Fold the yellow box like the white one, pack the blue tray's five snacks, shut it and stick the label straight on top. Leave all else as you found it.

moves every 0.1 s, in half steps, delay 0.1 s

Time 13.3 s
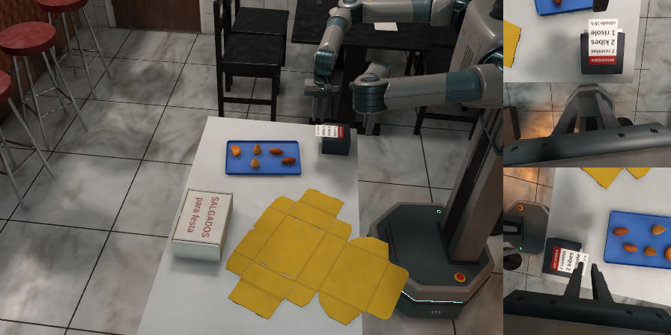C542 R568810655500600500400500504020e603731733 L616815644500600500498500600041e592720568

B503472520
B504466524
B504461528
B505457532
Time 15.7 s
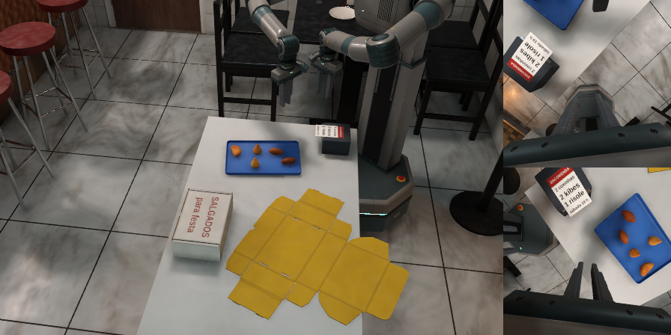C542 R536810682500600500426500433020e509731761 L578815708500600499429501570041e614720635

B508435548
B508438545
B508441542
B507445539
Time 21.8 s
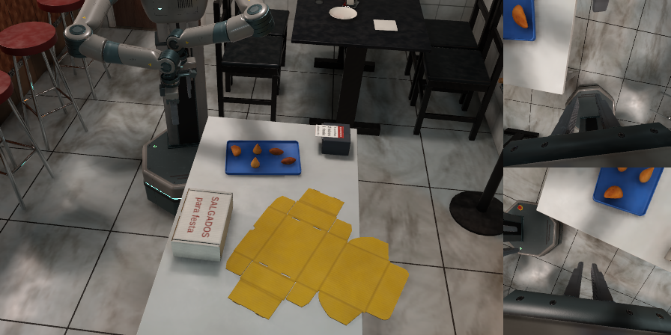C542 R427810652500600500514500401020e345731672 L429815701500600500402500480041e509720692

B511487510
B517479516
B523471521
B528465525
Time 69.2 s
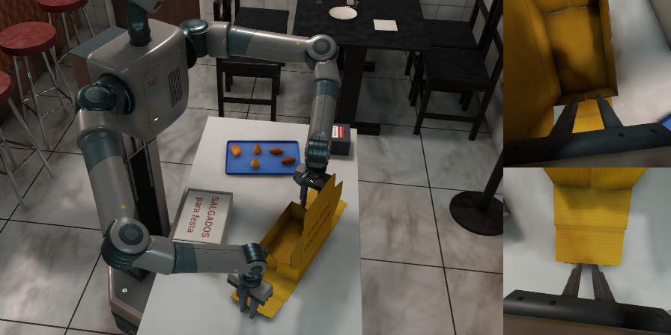C542 R499845460492600505580510441024e429744447 L553828549500600501416500554045e558716621

R508494509519478523500
R511496506511460512500
R510490505504462502500
R506480503
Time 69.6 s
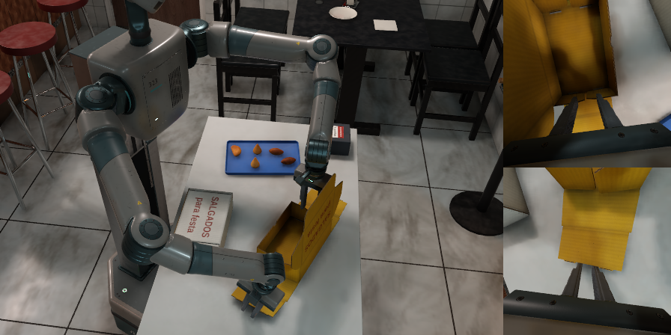C542 R500844461477597513583526451023e437745450 L553828549500600501416499554045e558716621

R504470507
R505462509e503478494
R507458510499500496500
R508452514497500494500
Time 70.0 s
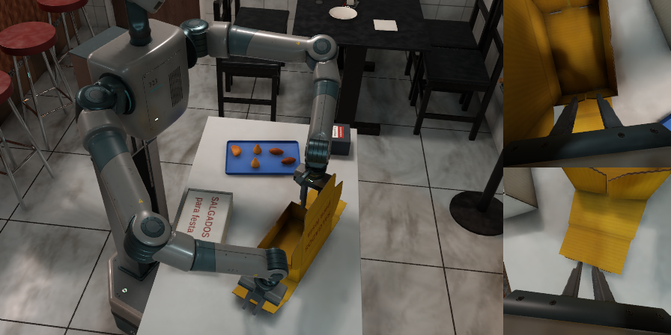C542 R500840461477597511588526459023e437742450 L553828549500600500416499554046e558716622

R511446517493504487500
R513442526492506483500
R516438532489510477500
R520436539489512477500
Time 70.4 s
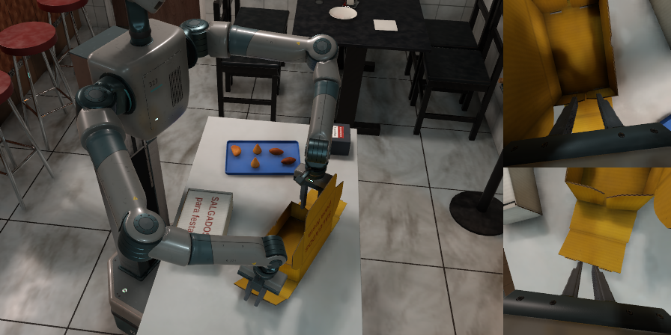C542 R502831464485599508588517456024e432736446 L553828549500600500416500554046e559716622

R527436546488514478500
R534436556491514479516e500468494
R545440573501514480500
R558442588510514482528
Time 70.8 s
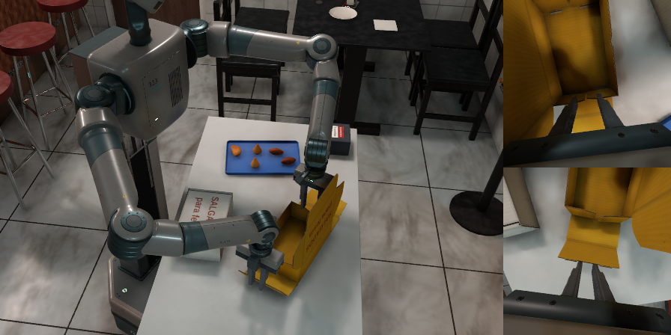C542 R507820472498600502586502449040e430731444 L553828549501600500416501554047e559715622

R562452595517520486500
R560460595517528489525
R550478588513540496500
R539496579510550505519e559508530
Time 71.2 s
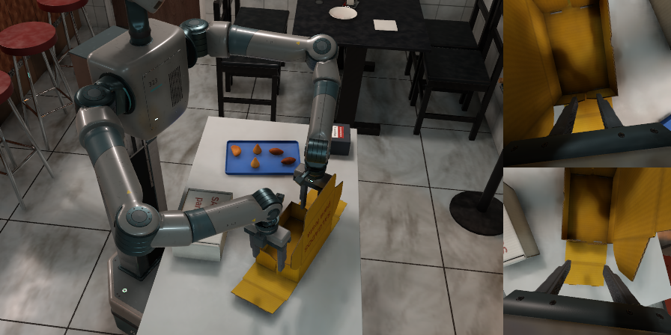C542 R516812486507599508580500440091e435731446 L553828549500600500416500554046e558716621

R525522564508560514500
R513544546508568523500
R502564531509572527500
R497574523512570527500
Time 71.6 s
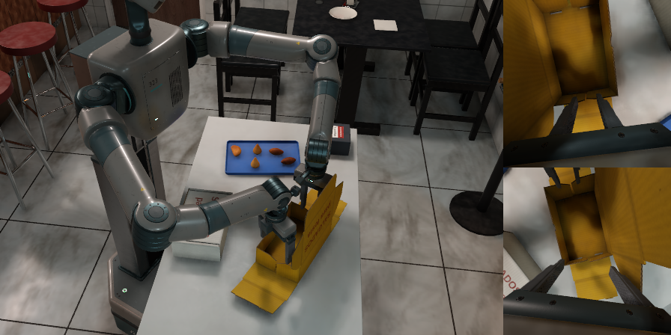C542 R521816498503599512551509414110e445735452 L553828549500600500416500554046e558716621

R499566520511562520500
R505554520508556512487
R511540517500552503500
R511534512490552498468e505516509
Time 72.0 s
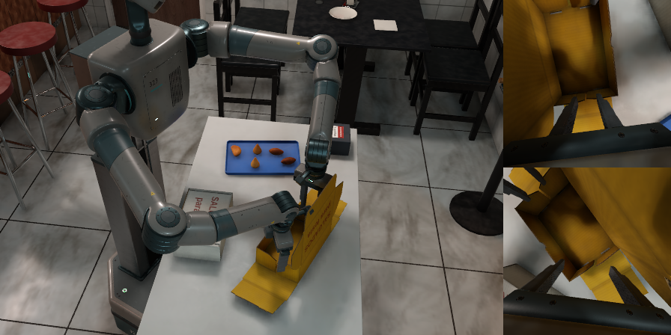C542 R521827501497598518514519403096e447743456 L553828549500600500416500554046e558716622

R511534506482552498500e515510513
R510536499479552501487e522510518
R510540493479550504500
R506542489482548504488
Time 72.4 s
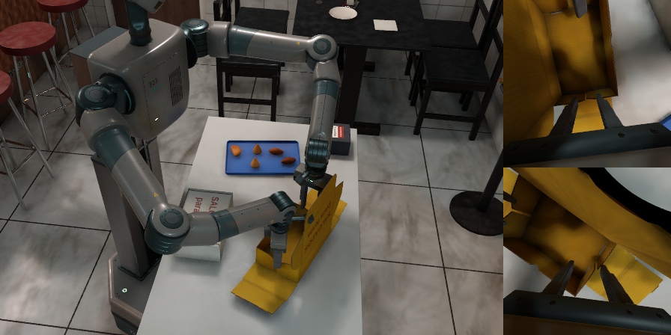C542 R523833502501600509484509402063e450745458 L553828549500600500416500554045e558716622

R503540486487548504500
R499536484491546503487
R496526487496538501500
R495516489497530500491
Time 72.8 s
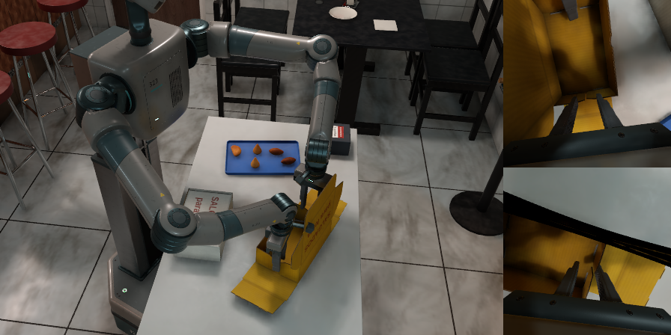C542 R524839500500600501460501409038e452748460 L553828549499600500416500554045e559716622

R493504490
R493498490500508500493
R495494494
R496492496500500500490
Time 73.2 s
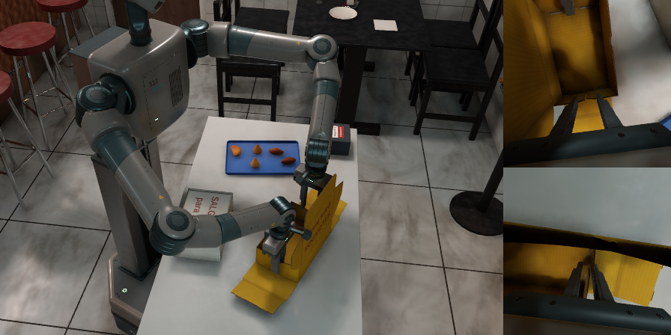C542 R523841498501600500448501415022e450749460 L553828549500600500416500554045e558716622

hold
R500496500500500500488
hold
hold
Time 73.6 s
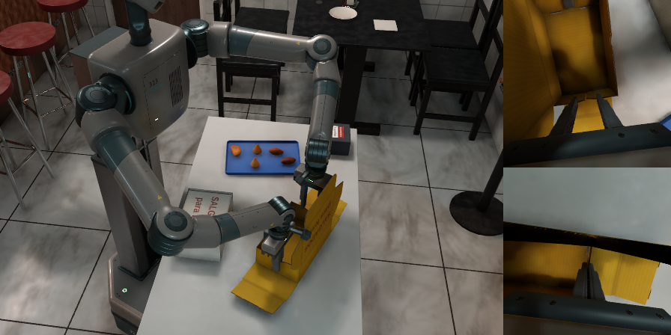C542 R522840497500600500448500415002e450749459 L553828549500600500416500554046e558716622

hold
R500500500500500500527
hold
hold
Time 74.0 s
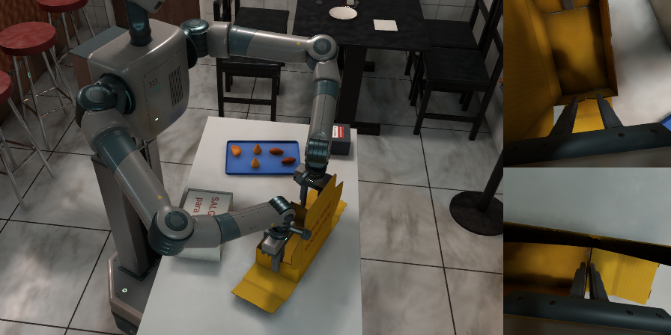C542 R522840497500600500448500415025e450749460 L553828549500600500416500554045e558716622

hold
R499480501
R499444501e503466489
R497404494500496500500e495444477
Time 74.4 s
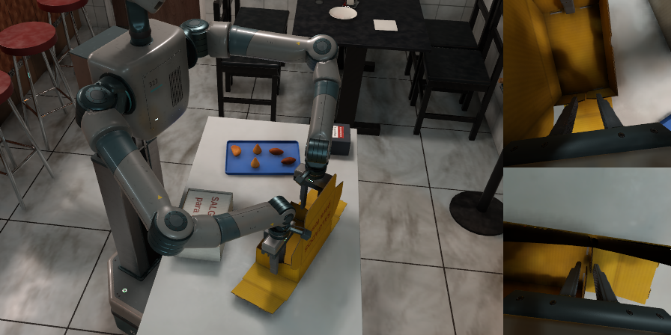C542 R522837497500600500448500415029e450747459 L553828549499600500416500554045e558716622

R491378481500488500500e485426467
R476392463501466499500
R462428439502436496500
R451472422502412496497
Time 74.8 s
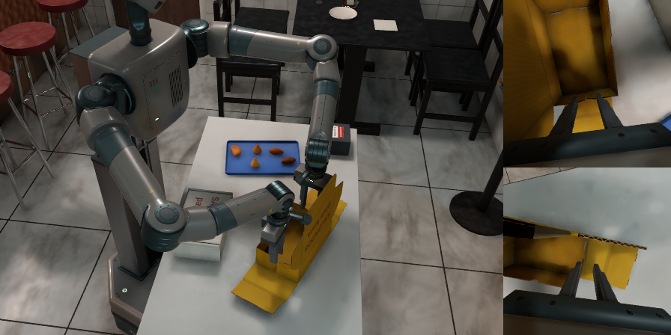C542 R520820493502600500458501409029e447738454 L553828549499600500416500554045e559716621

R443498411502400493500
R442512406502396493500
R440522408502396493500e412490462
R443534411502394493500
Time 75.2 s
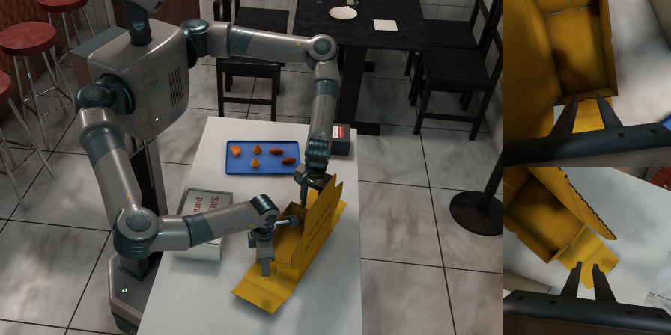C542 R511820478505600503515503401026e432734446 L553828549500600500416500554045e559716622

R445544412502396493500
R450558421500398492497
R457572431499406493500
R470582451500426494500
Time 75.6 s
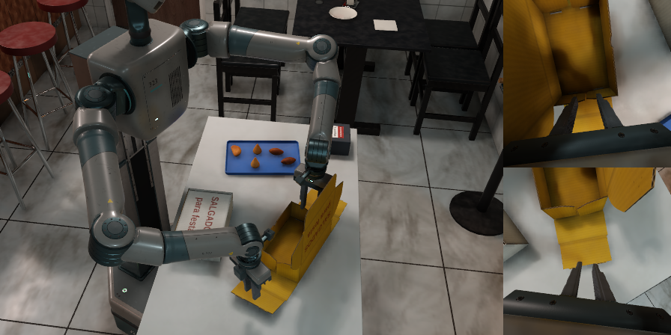C542 R500829462506599508574501432023e417736441 L553828549500600500416500554045e559716622

R485588476500456497500e504538510
R496578496499482499500e514532512
R501558504
R505534511499500499500
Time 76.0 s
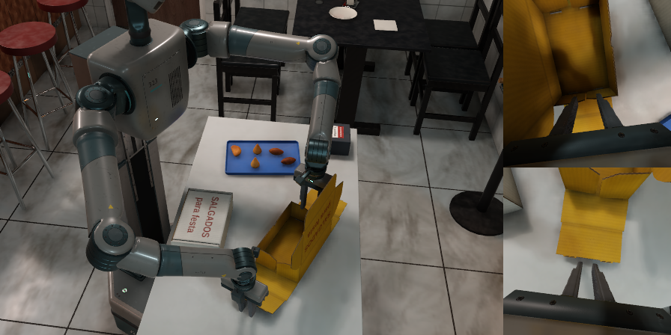C542 R498842459505599510585501448023e417740442 L553828549500600500416500554045e558716622

R509516516501500499500
R512502522507500496500
R512494519512500492500
R511484517517500489500
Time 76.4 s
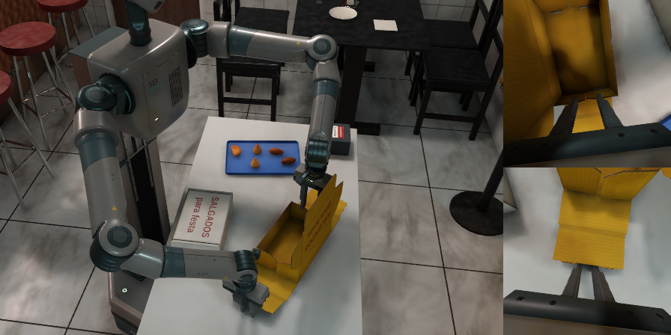C542 R500845461507599512585500448023e419743443 L553828549500600500416500554045e558716622

R511474517524502485500
R512462522527500482500
R516454526529500481500
R518446530526500484500
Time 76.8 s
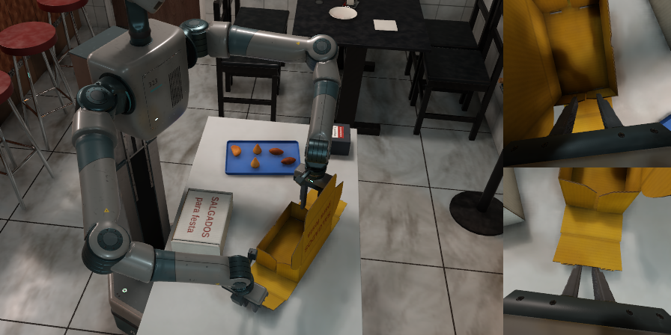C542 R502841464515596525585500448023e414744442 L553828549500600500416500554046e558716622

R522442535520500486500
R526440539510500493500
R527442543499500501500
R524452540494500505500e535472500
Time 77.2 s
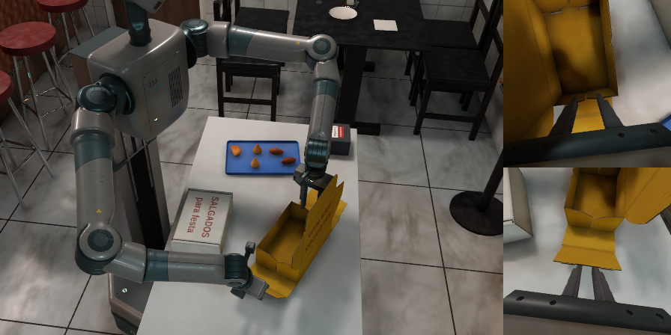C542 R506830471521591535585500448023e411742441 L553828549500600500416500554047e559716622

R515470524
hold
hold
hold
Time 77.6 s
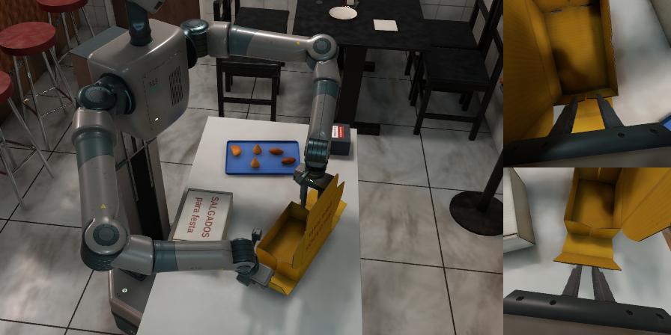C542 R508826474520593532585500448023e414739441 L553828549501600500416501554047e559716622

R510482513486500508503
R518464525474500516516
R531446542464504520500
R534444550467510520525
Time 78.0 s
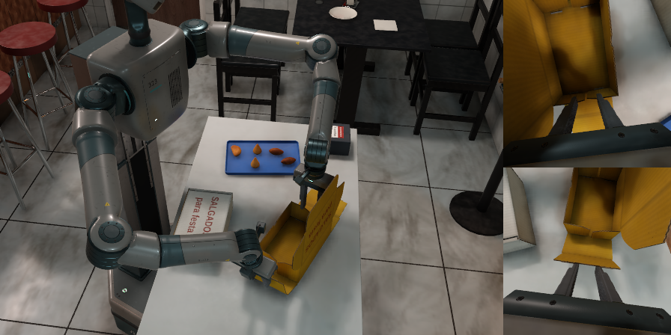C542 R509823475515596524585500448039e418737441 L553828549501600500416501554047e559716622

R539448562478518515500
R539458568490528510525
R536470570498540507500
R532484569501550510520e563496529
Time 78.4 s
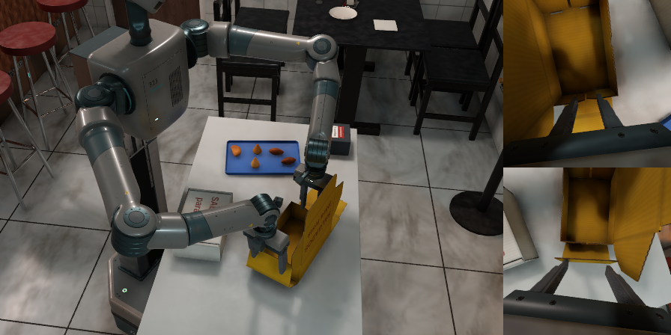C542 R516814487508599511576501436090e434730446 L553828549500600500416500554046e559716621

R529506569505562517500e570506536
R525530567508568523500
R517554553511572526500
R506568536511572526500
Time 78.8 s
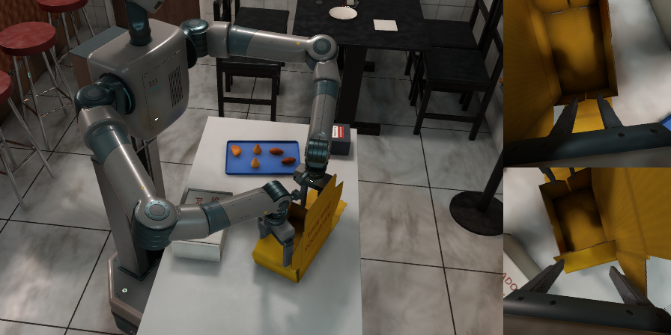C542 R520816497502599512551509415110e443731450 L553828549500600500416500554046e558716621

R504564521511566520500
R507554519507558510486
R511542514499552501500
R511536512490550498476e510514510
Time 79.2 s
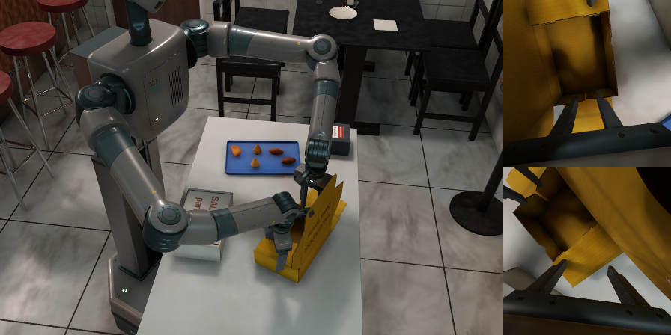C542 R521827502498598518510518402097e448740455 L553828549500600500416500554046e558716622

R511536506483550500500
R510546496477552502486
R512544492477550502500
R509546489480548502488
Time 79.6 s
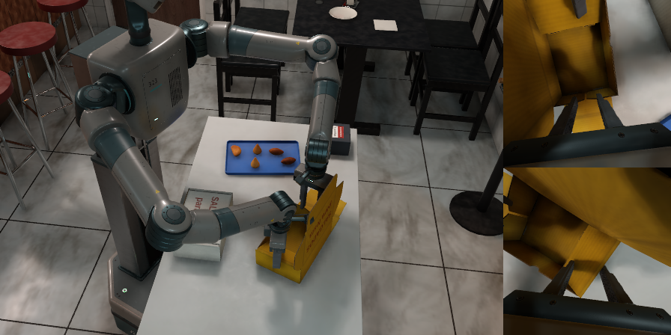C542 R523832502501600509484509402063e450741457 L552828549499600500416499554047e558716621

R506544486484548504500
R502540484489546503490
R496530484493540501486
R493518487497530500488
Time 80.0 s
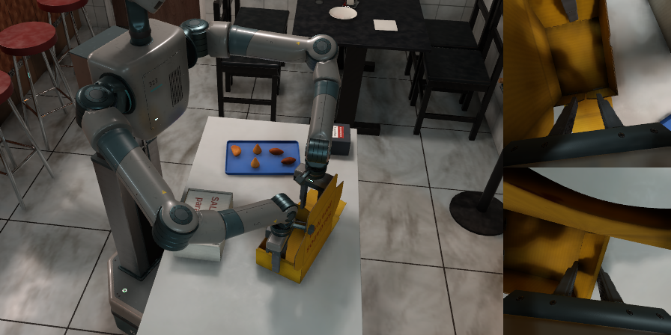C542 R524840500500600501457501410038e453745460 L553828549499600500416499554047e558716621

R493506487
R493498490500508500492
R495492491
R496492493499500501489
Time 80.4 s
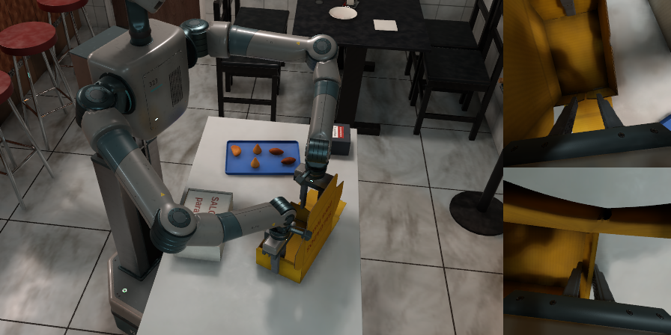C542 R523841498500600501448501415023e451747460 L553828549499600500416499554047e559716622

R496492493
R496496493
hold
R497498494497500500492
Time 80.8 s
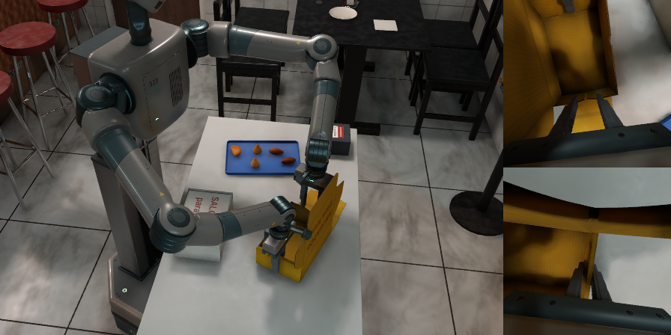C542 R523840498500600501448501415017e451746460 L553828549499600500416499554047e559716622

R497498494497500500492
R497498494499500501492
R497498497499502501494
R499496499500502500495
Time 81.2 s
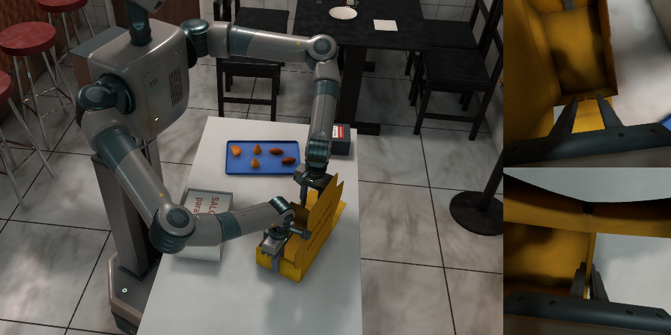C542 R522841498500600500448500414010e451746459 L553828549499600500416499554047e559716622

R499496499500502500495
R500498500500502500495
R500496500
R500498500501502499506
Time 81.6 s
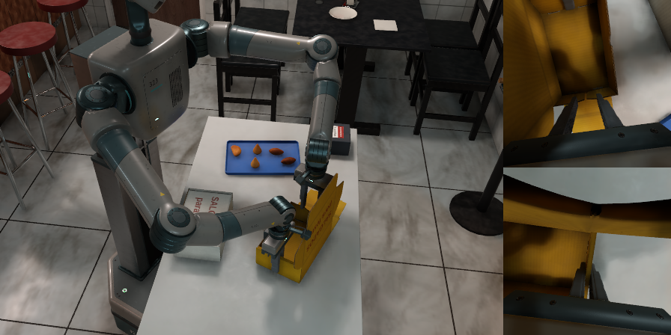C542 R522841497500600499448499414009e451746460 L553828549499600500416499554046e558716622

R500504500
R500510500
R500516500
R500516500e505506506
